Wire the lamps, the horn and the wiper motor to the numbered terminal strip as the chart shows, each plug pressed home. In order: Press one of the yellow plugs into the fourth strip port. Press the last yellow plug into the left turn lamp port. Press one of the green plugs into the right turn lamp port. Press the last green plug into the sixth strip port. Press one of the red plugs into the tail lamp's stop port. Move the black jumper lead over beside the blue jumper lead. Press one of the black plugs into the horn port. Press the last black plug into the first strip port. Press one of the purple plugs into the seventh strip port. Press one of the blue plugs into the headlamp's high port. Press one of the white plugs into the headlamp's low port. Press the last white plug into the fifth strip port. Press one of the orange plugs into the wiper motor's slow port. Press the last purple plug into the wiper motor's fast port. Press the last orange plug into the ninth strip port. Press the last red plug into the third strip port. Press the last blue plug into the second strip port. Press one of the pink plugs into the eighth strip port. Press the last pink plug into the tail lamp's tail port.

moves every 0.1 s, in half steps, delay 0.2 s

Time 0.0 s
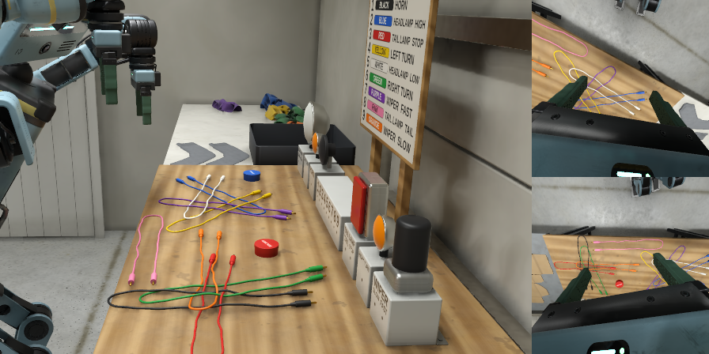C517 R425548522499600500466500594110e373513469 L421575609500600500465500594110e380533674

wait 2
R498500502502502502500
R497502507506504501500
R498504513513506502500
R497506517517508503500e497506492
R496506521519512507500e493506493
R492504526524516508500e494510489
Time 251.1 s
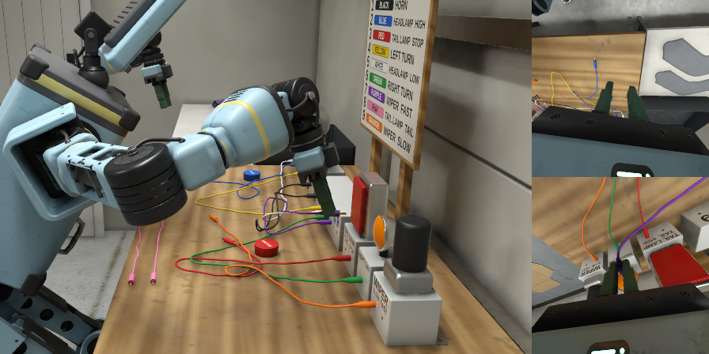C517 R532592489534594495514500599010e460563440 L423579682526597496517500599026e346566705

R506504460500492500500
R509508446498490499500
R511512440498490499500
R510514444498490499500
R508514456500492500500
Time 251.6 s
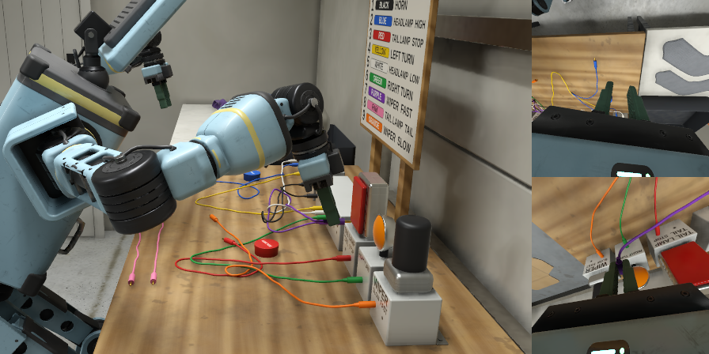C517 R533593480535594497508500600010e456565437 L423579682526597496517500599026e346566705

R505510470501494498500
R501506485
hold
hold
hold
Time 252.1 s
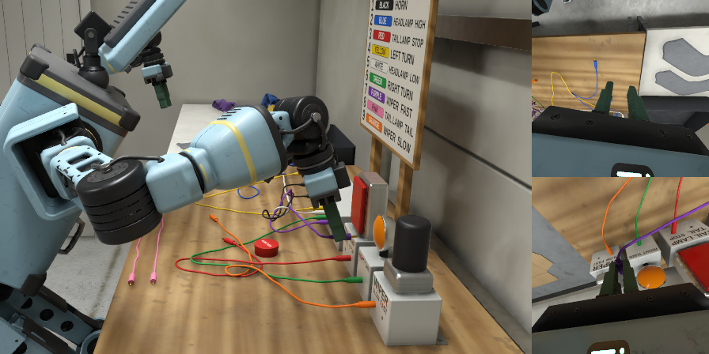C517 R535596472535594499502500600010e452567434 L423579682526597496517500599026e346566705

hold
hold
hold
hold
hold
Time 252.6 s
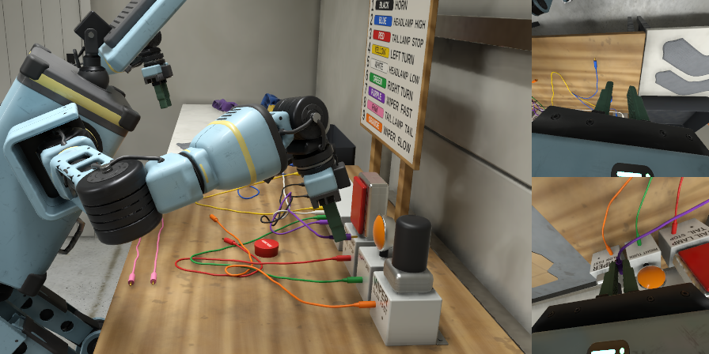C517 R535596472535594499502500600010e452567434 L423579682526597496517500599026e346566705

hold
hold
hold
hold
hold
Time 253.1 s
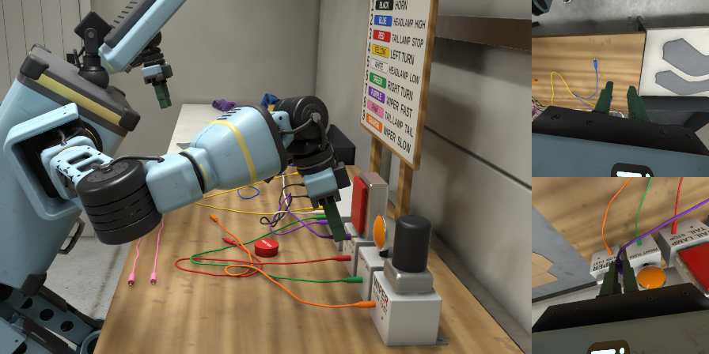C517 R535596472535594499502500600010e452567434 L423579682526597496517500599026e346566705

hold
hold
hold
hold
hold
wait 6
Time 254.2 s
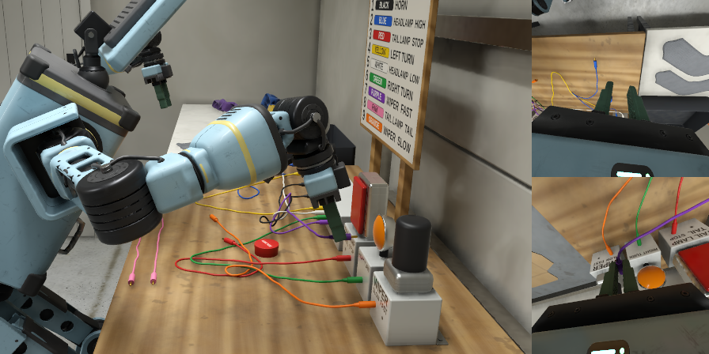C517 R535596472535594499502500600010e452567434 L423579682526597496517500599026e346566705

hold
hold
hold
hold
hold
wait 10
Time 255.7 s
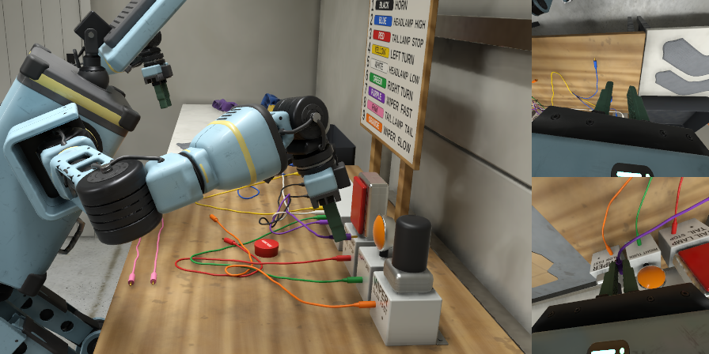C517 R535596472535594499502500600010e452567434 L423579682526597496517500599026e346566705

hold
hold
hold
hold
hold
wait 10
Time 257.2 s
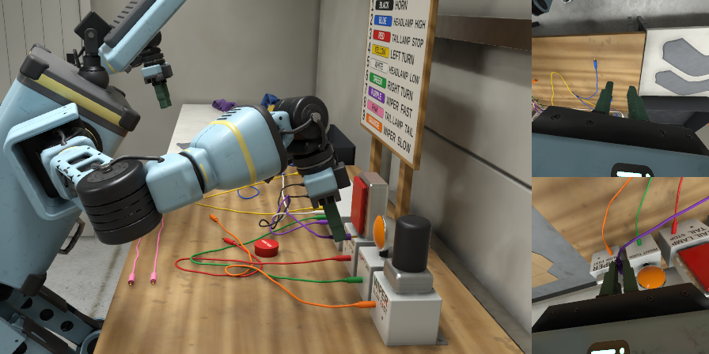C517 R535596472535594499502500600010e452567434 L423579682526597496517500599026e346566705

hold
hold
hold
hold
hold
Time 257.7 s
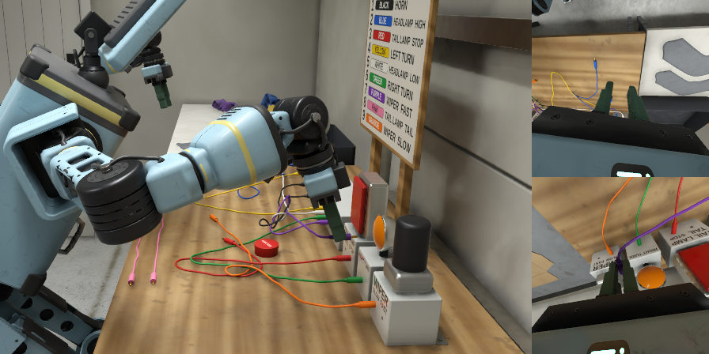C517 R535596472535594499502500600010e452567434 L423579682526597496517500599026e346566705

hold
hold
hold
hold
hold
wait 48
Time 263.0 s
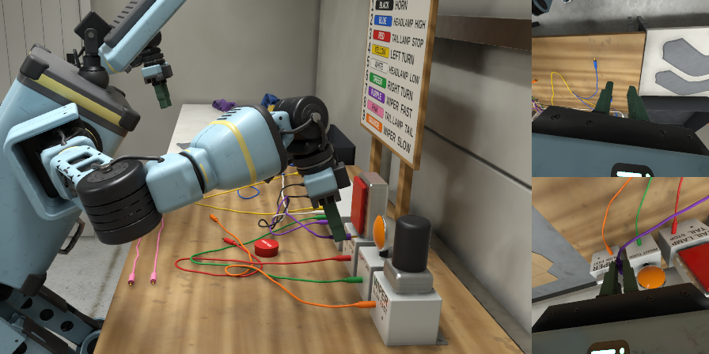C517 R535596472535594499502500600010e452567434 L423579682526597496517500599026e346566705

hold
hold
hold
hold
hold
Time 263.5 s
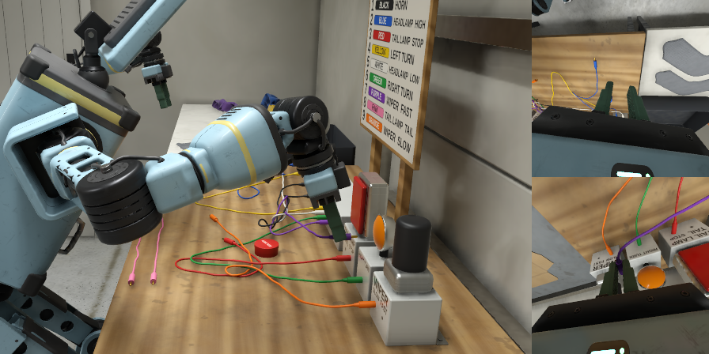C517 R535596472535594499502500600010e452567434 L423579682526597496517500599026e346566705

hold
hold
hold
hold
hold
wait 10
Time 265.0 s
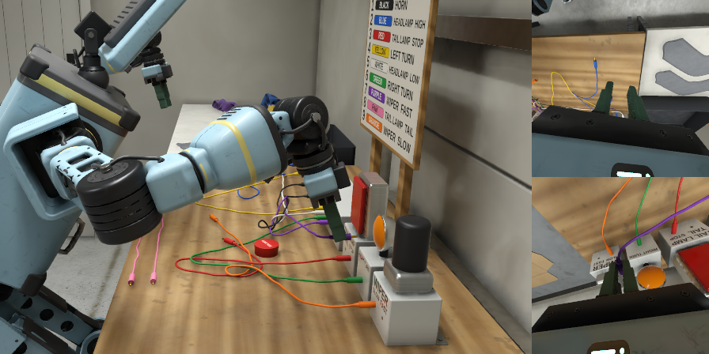C517 R535596472535594499502500600010e452567434 L423579682526597496517500599026e346566705

hold
hold
hold
hold
hold
hold
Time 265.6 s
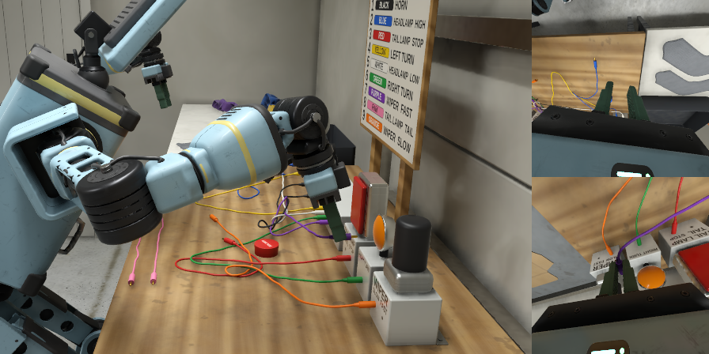C517 R535596472535594499502500600010e452567434 L423579682526597496517500599026e346566705

hold
hold
hold
hold
hold
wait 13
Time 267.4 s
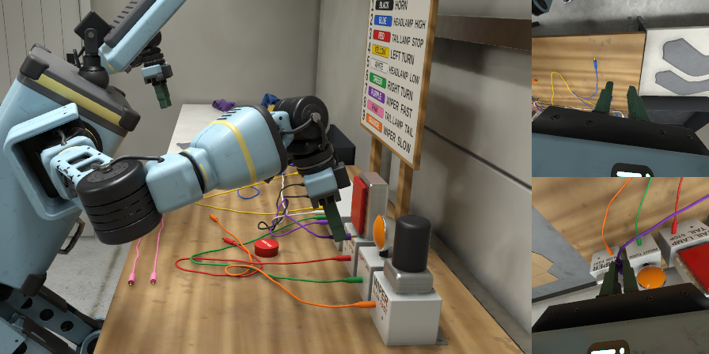C517 R535596472535594499502500600010e452567434 L423579682526597496517500599026e346566705

hold
hold
hold
hold
hold
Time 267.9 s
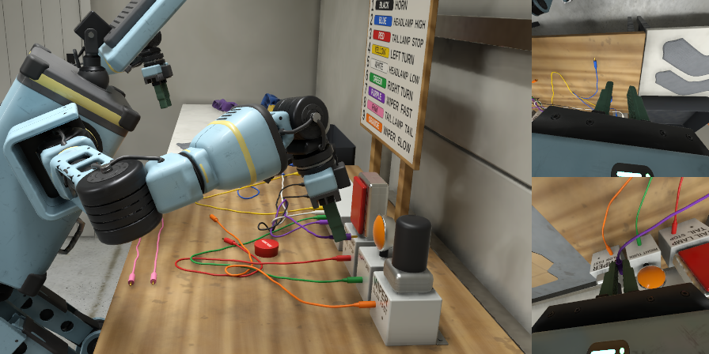C517 R535596472535594499502500600010e452567434 L423579682526597496517500599026e346566705

hold
hold
hold
hold
hold
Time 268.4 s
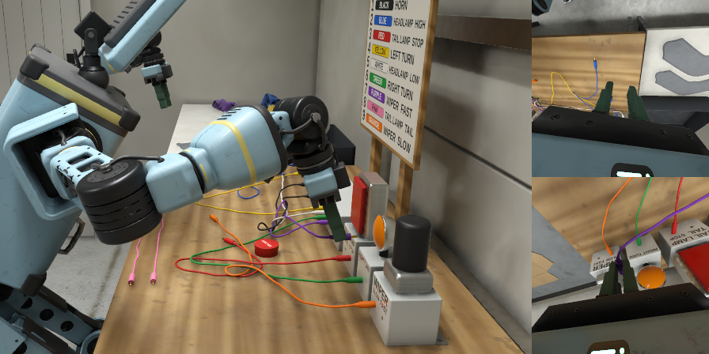C517 R535596472535594499502500600010e452567434 L423579682526597496517500599026e346566705

hold
hold
hold
hold
hold
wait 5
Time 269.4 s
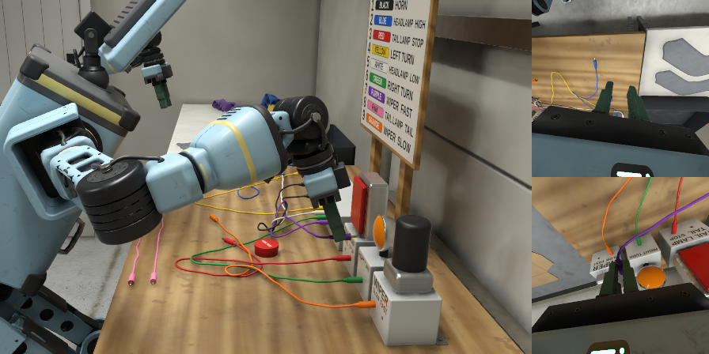C517 R535596472535594499502500600010e452567434 L423579682526597496517500599026e346566705

hold
hold
hold
hold
hold
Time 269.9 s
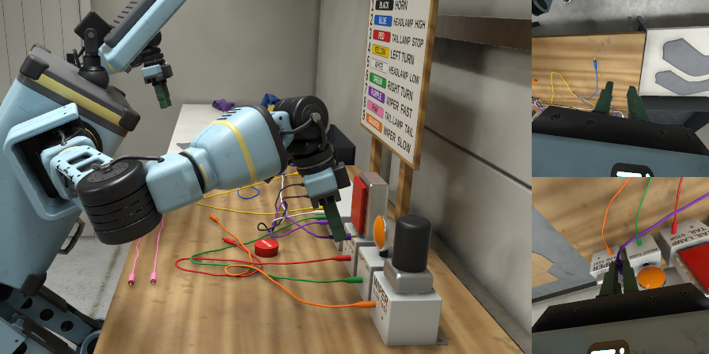C517 R535596472535594499502500600010e452567434 L423579682526597496517500599026e346566705

hold
hold
hold
hold
hold
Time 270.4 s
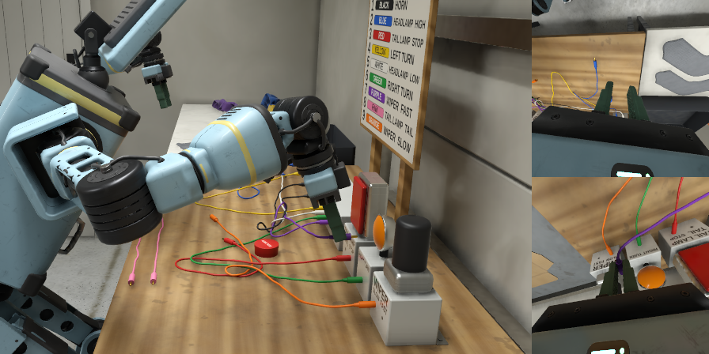C517 R535596472535594499502500600010e452567434 L423579682526597496517500599026e346566705

hold
hold
hold
hold
hold
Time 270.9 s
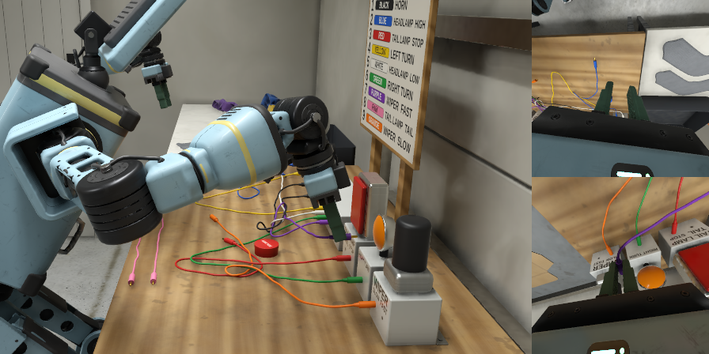C517 R535596472535594499502500600010e452567434 L423579682526597496517500599026e346566705

hold
hold
hold
hold
hold
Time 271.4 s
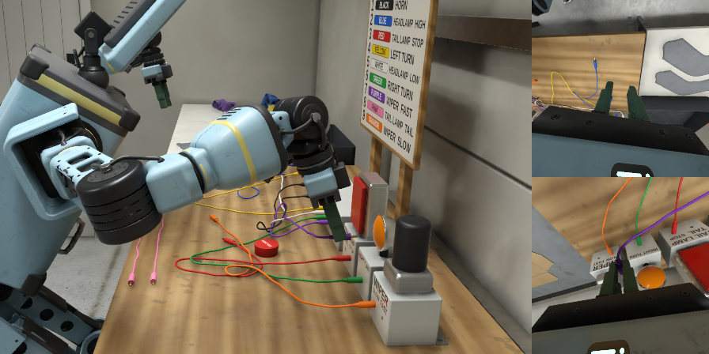C517 R535596472535594499502500600010e452567434 L423579682526597496517500599026e346566705

R503508491499498502500
R506516479499496502500
R505524470500494500500
R504528465500494500500
R505526468500494500500
R505520474498496499500
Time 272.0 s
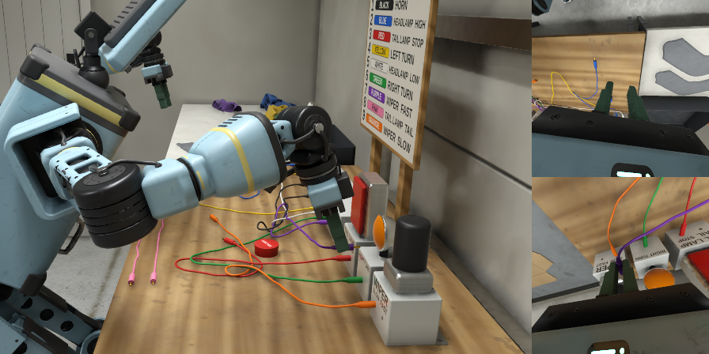C517 R536600467534594500499500600010e451568433 L423579682526597496517500599026e346566705

R503510486
hold
R500500500
hold
hold
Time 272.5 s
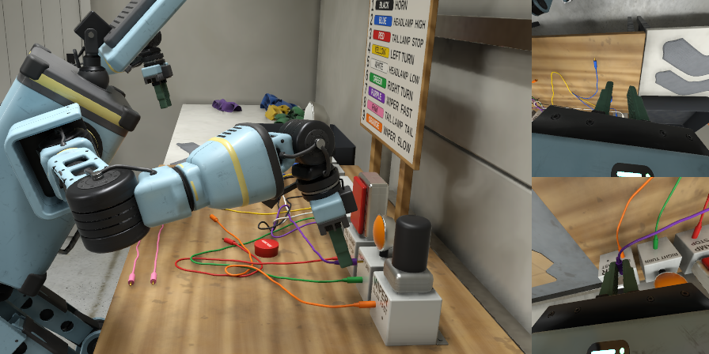C517 R536603463534594500496501600010e448570432 L423579682526597496517500599026e346566705

hold
hold
hold
hold
hold
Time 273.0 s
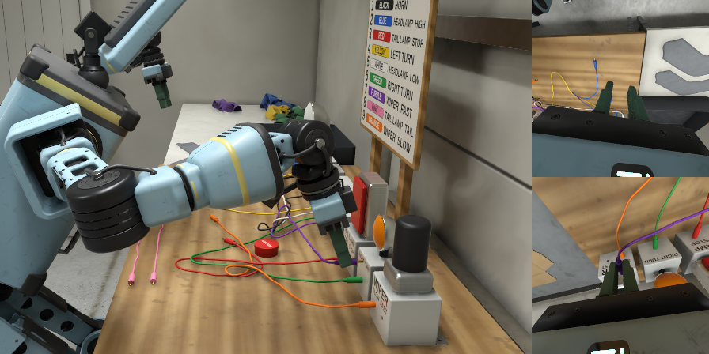C517 R536603463534594500497501600010e449570432 L423579682526597496517500599026e346566705

hold
hold
hold
hold
hold
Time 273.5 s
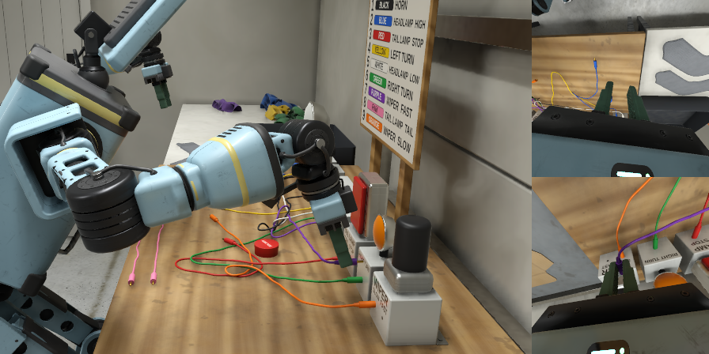C517 R536603463534594500497501600010e449570432 L423579682526597496517500599026e346566705

hold
hold
hold
hold
hold
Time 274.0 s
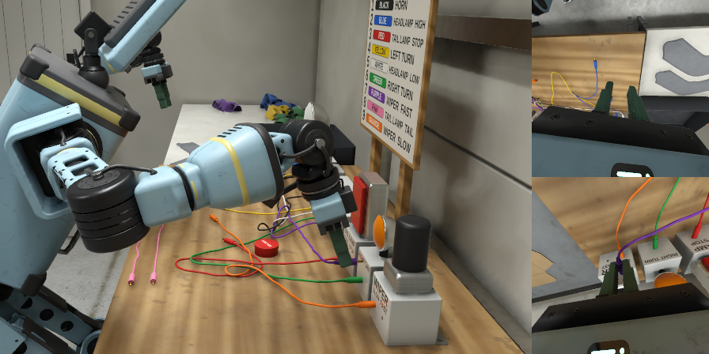C517 R536603463534594500497501600010e449570432 L423579682526597496517500599026e346566705

hold
hold
hold
hold
hold
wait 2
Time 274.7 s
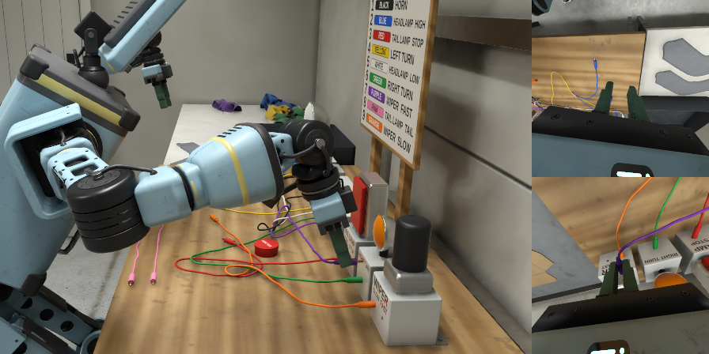C517 R536603463534594501497501600010e449570432 L423579682526597496517500599026e346566705

hold
hold
hold
hold
hold
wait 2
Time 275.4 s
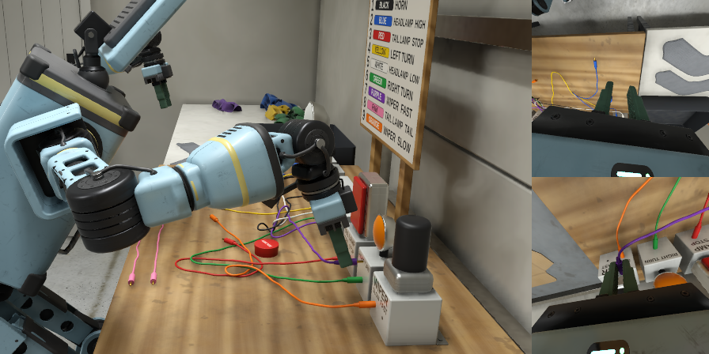C517 R536603463534594501497501600010e449570432 L423579682526597496517500599026e346566705

hold
hold
hold
hold
hold
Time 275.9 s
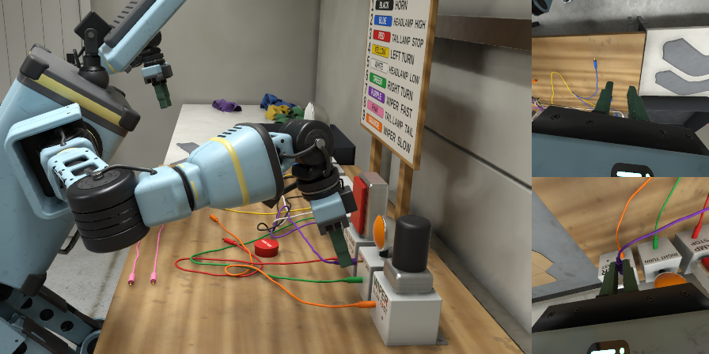C517 R536603463534594500497501600010e449570432 L423579682526597496517500599026e346566705

hold
hold
hold
hold
hold
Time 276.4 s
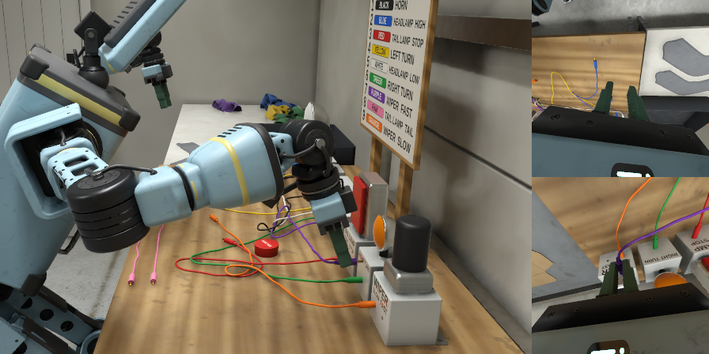C517 R536603463534594500497501600010e449570432 L423579682526597496517500599026e346566705

hold
hold
hold
hold
hold
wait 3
